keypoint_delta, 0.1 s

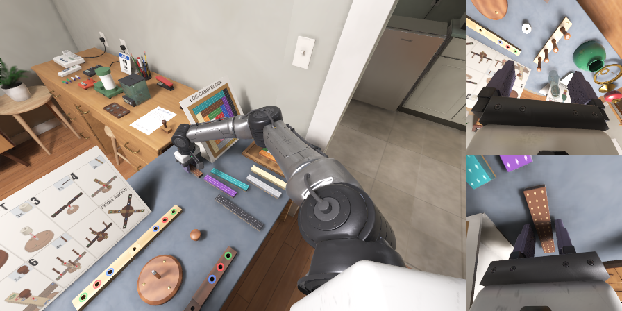R -187 686 575, 0 100 0, -66 0 -75, 37. L -322 376 -59, 0 100 0, -19 0 -98, 94. Base. Head -79 47. Camera 711, 0 73 68, 100 0 0

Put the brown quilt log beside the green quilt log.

R500500500476499472525500528 B500500500
